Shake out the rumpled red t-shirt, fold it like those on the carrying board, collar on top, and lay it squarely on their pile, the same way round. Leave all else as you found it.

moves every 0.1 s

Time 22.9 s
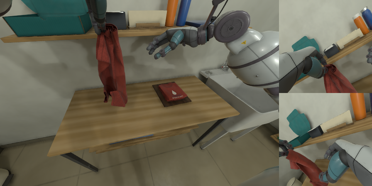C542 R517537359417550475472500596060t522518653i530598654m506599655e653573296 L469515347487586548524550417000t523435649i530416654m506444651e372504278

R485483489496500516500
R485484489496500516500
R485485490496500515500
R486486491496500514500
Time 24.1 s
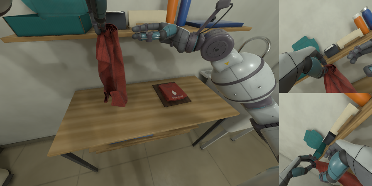C542 R502519349404500472472500596060t522518653i530598654m506599655e642592299 L469515347487586548524550417000t523435649i530416654m506444651e372504278

hold
hold
R495500500
R489500499
R485501499
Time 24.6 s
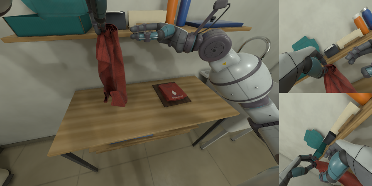C542 R500519349404500472472500596060t522518653i530598654m506599655e640593301 L469515347487586549524550417000t523435649i530416654m506444651e372504278

R483502499
R481501498
R480501498
R480500498
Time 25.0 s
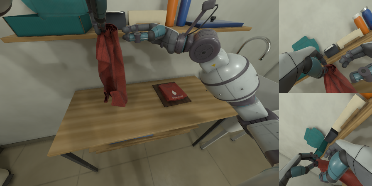C542 R492520348404500472472500596060t522518653i530598654m506599655e633596306 L469515347487586548524550417000t523435649i530416654m506444651e372504278

R480501498
R480502498
R482501498
R485500498
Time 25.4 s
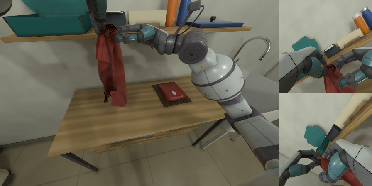C542 R484521347404500472472500596060t522518653i530598654m506599655e625599312 L469515347487586548524550417000t523435649i530416654m506444651e372504278

R488500498
R493500499
hold
hold
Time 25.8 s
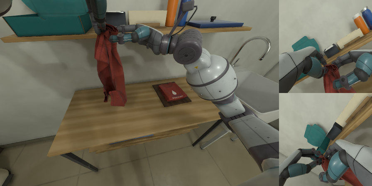C542 R480521347404500472472500596060t522518653i530598654m506599655e621600314 L469515347487586548524550417000t523435649i530416654m506444651e372504278

hold
Rt500501500
Rt500504500i500496500m500496500
Rt500505500i500495500m500495500
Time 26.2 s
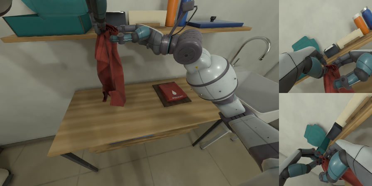C542 R480521347404500472472500596058t522519653i530598654m506598655e621600314 L469515347487586549524550417000t523435649i530416654m506444651e372504278

Rt500505500i500495500m500495500
Rt500504500i500495500m500495500
Rt500504500i500495500m500495500
Rt500504500i500495500m500495500
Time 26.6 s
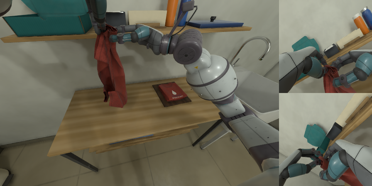C542 R480521347404500472472500596046t522525653i530591655m506591654e621600314 L469515347487586549524550417000t523435649i530416654m506444651e372504278

Rt500504500i500495500m500495500
Rt500504500i500495500m500495500
Rt499505500i500495500m500495500
Rt499505500i500495500m500495500
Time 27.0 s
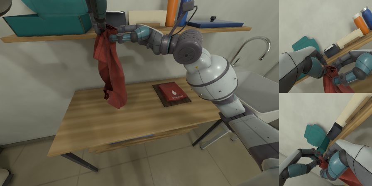C542 R480521347404500472472500596037t522529654i530587655m506585654e621600314 L469515346487586548524550417000t523436649i530416654m506444651e372504278

Rt500505500i500494500m500495500
Rt500505500i500494500m500495500
Rt500505500i500494500m500495500
Rt500505500i500493500m500495500
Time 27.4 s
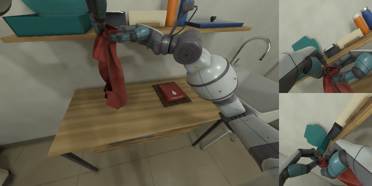C542 R480521347404500472472500596024t521536654i529581655m506578655e621600314 L469515346487586548524550417000t523435649i530416654m506444651e372504278

Rt500505500i500492500m500495500
Rt500505500i500492499m500495500
Rt500505500i500491499m500495500
Rt500505500i500492499m500495500
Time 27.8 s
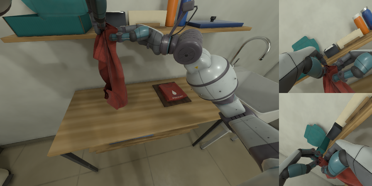C542 R480521347404500472472500596010t522542654i529573655m506572655e621600314 L469515346487586549524550417000t523435649i530416654m506444651e372504278

Rt500506500m500495500
Rt500506500i500492500m500495500
Rt500506500m500494500
Rt500507499i500491498m500494499
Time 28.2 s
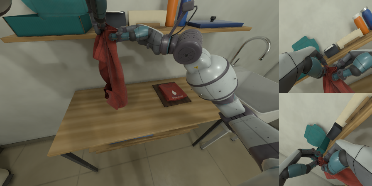C542 R480521347404500472472500596002t522546655i530569657m506567655e621600314 L469515346487586549524550417000t523436649i530416654m506444651e372504278

Rt500504499i500493498m500493499
Rt501517495i500486495m500495497
Rt502528490i499481492m501492495
Rt503536486i498476490m501490494
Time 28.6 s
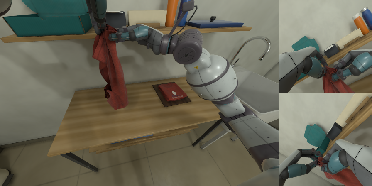C542 R480521347404500472472500596000t521544655i530564655m506565655e621600314 L469515346487586549524550417000t523436649i530416654m506444651e372504278

hold
Lm500503499
hold
hold
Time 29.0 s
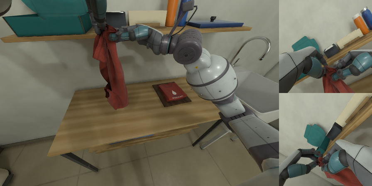C542 R480521347404500472472500596000t521545655i531563655m506565655e621600314 L469515346487586549524550417000t523436649i530416654m506445651e372504278

hold
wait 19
Lt501491495i500511497m500497500
Lt499515503i500500499m498480504
Lt498538505i500489501m498466506
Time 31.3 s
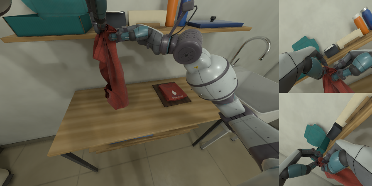C542 R480521347404500472472500596000t521545655i531563655m506565655e621600314 L469515346487586549524550417000t523441650i530417653m505435653e372504278

Lt499540505i500485501m499465505
Lt500537501i500487501m502482499
Lt500528498m502488498
Lt500521497
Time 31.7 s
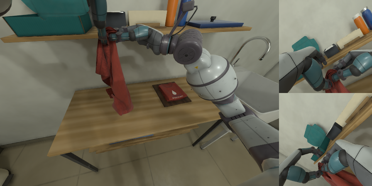C542 R480521347404500472472500596000t521545655i531563655m506564655e621600314 L469515347487586549524550417063t522488653i530402654m506405654e372504278

Lt500508499m500494500
Lt500494501
Lt500490502
Lt500491501
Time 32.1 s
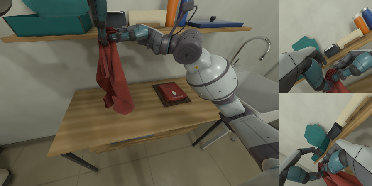C542 R480521347404500472472500596000t521545655i531563655m506564655e621600314 L469515347487586549524550417063t521486653i530402654m506402654e372504278

hold
hold
hold
hold
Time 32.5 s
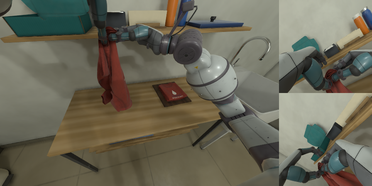C542 R480521347404500472472500596000t521545655i531563655m506564655e621600314 L469515347487586549524550417061t521483653i530402654m506401654e372504278

hold
hold
hold
hold
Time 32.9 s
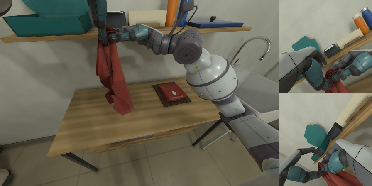C542 R480521347404500472472500596000t521545655i531563655m506564655e621600314 L469515347487586549524550417061t521483653i530402654m506401654e372504278

hold
L499498499
L498496498500500499500
L497494497500501498500
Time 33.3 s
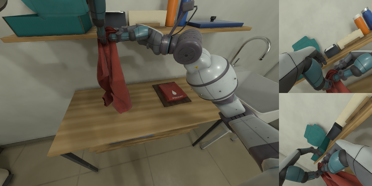C542 R480521347404500472472500596000t521545655i531563655m506564655e621600314 L469515346487586549525550417061t521483653i530402654m506401654e372504277

L496493497499501498500
L495493496499501498500
L494493496500501498500e492500491
L493493495500502497500e491500488
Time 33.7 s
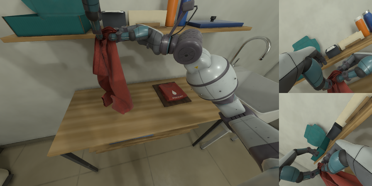C542 R480521347404500472472500596000t521545655i531563655m506564655e621600314 L467511344491587548525549416060t521482653i530402654m506401654e369504274

L493494495499502497500
L491497495499502496500
L489499495499503493500
L486501495499504489500
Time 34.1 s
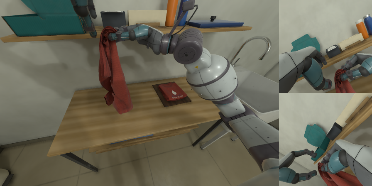C542 R480520346404500472472500596000t521545655i531563655m506564655e621600314 L464510342499588547525546415060t521482653i530402654m506401654e363507269

L483502494499505485500
L480504493499506484500
L478506492499506483500e470532461
L478507492499506482500e471532457
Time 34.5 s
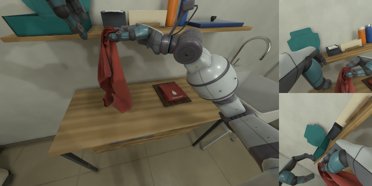C542 R480520346404500472472500596000t521545655i531563655m506564655e621600314 L456511339526585545528538412060t521482653i530402654m506401654e352520255

L477508493499507482500e474534454
Re502499499 L477510493499507482500e476533451
L477511494499507482500
L478511494499506482500
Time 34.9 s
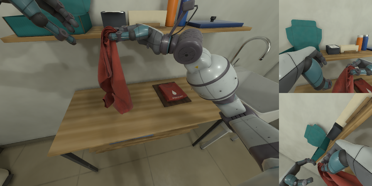C542 R480521347404500472472500596000t521545655i531563655m506564655e621599314 L447515335552576540528529409060t521482653i530402654m506401654e342534235

L480514495498506482500
L482514496499505482500
L483515497500504481500
L485517497500503481500
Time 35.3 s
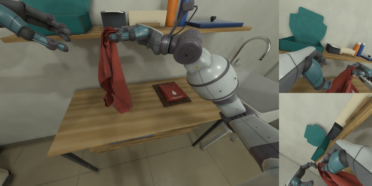C542 R480521347404500472472500596000t521545655i531563655m506564655e621599314 L440521333573559535529521407060t521482653i530402654m506401654e337543215

L486519497499502481500
L487520498499502481500
L488521498500502482500
L489522498500502483500
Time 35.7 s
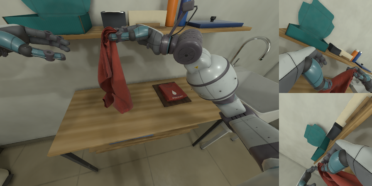C542 R480521347404500472472500596000t521545655i531563655m506564655e621599314 L436529332587537533531512406060t521482653i530402654m506401654e337547199

L490522498500502484500
L491521498500502485500
L492521498499502485500
L493519498499502487500
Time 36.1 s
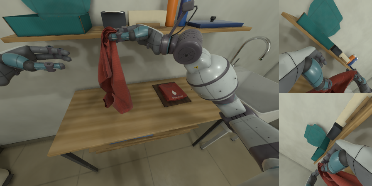C542 R480521347404500472472500596000t521545655i531563655m506564655e621599314 L432537331594516530530505405060t521482653i530402654m506401654e337548190

L494516499500502490500
L496514499500501491500e501506496
L497513500500501492500
L497510500500501493500
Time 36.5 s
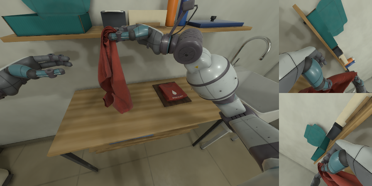C542 R480520346404500472472500596000t521545655i531563655m506564655e621599314 L430541330596504529529501404060t521482653i530402654m506401654e338551188

L498510499499501494500
L498506499500500496500
hold
hold
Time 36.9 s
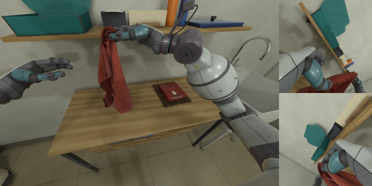C542 R480520346404500472472500596000t521545655i531563655m506564655e621599314 L430543330596499528528500404060t521482653i530402654m506401654e339556187

hold
hold
hold
R499500501 L500500501 B499500500
R499500503 L499500503 B498500500
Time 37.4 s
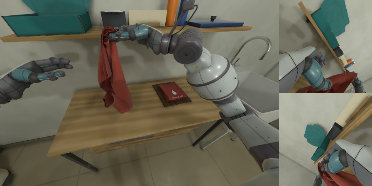C542 R480520347404500472472500596000t521545655i531563655m506564655e621599314 L430543330596499528528500404060t521482653i530402654m506401654e339557187

R499500504 L499500504 B496500500
R499500506 L499500506 B494500500
R498499507 L498500507 B492500500
R498499508 L498499508 B490500500
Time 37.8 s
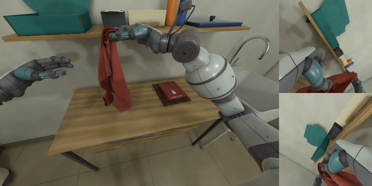C542 R479520349404500472472500596000t521545655i531563655m506564655e620599315 L429543333596499528528500404060t521482653i530402654m506401654e339558189

R497499509 L497499510 B489500500
R497499511500500501500 L497500511 B488500500
R497500513 L496500512 B487500500
R496500514 L496500513 B486500500
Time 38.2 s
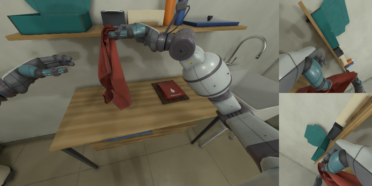C542 R477520354404500472472500596000t521545655i531563655m506564655e618599317 L428543338596499528528500404060t521482653i530402654m506401654e338560194

R496500514 L497500514 B486500500
R496500514 L496500515 B485500500
R496500516 L495500515 B484500500
R496499516 L495500515 B484500500
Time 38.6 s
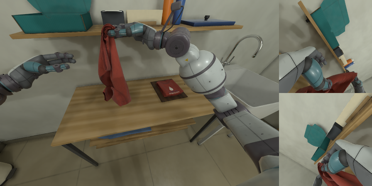C542 R476520360404500472472500596000t521545655i531563655m506564655e615598318 L426543344596499528528500404060t521482653i530402654m506401654e339562199

R496499515 L496500515 B484500500
R496500515 L496500516 B484500500
R496500515 L496500515e501500513 B484500500
R496500515 L496499515 B484500500
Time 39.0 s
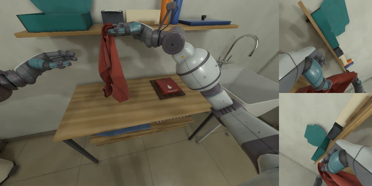C542 R474520367404500472472500596000t521545655i531563655m506564655e612597321 L424543351596499528528500404060t521482653i530402654m506401654e339564206

R496500514 L496500513 B485500500
R497500513 L496501512 B487500500
R497499512 L497500512 B488500500
R497500512 L496500512 B489500500
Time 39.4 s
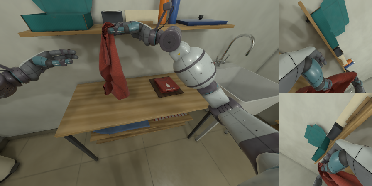C542 R472520373404500472472500596000t521545655i531563655m506564655e610597323 L422544357596499528528500404060t521482653i530402654m506401654e340566212

R497501510 L497500510 B490500500
R498500508 L498500508 B491500500
R498500506 L499501507 B493500500
R499500505 L499501505 B495500500
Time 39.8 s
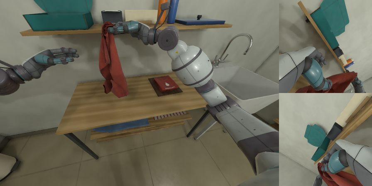C542 R471521377404500472472500596000t521545655i531563655m506564655e608596324 L421543360596499528528500404060t521482653i530402654m506401654e340567215

R499500505 L498501504 B496500500
hold
hold
hold
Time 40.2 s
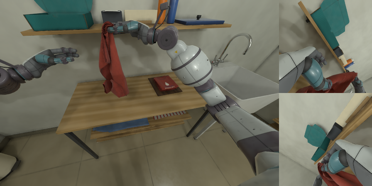C542 R471520378404500472472500596000t521545655i531563655m506564655e607596325 L421544362596499528528500404060t521482653i530402654m506401654e340567216

hold
hold
hold
hold
hold
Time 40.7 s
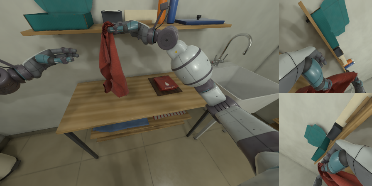C542 R471520378404500472472500596000t521545655i531563655m506564655e607596325 L421544362596499528529500404060t521482653i530402654m506401654e340567215

Le502508501
Le504516502
Le505519502
Le506520502
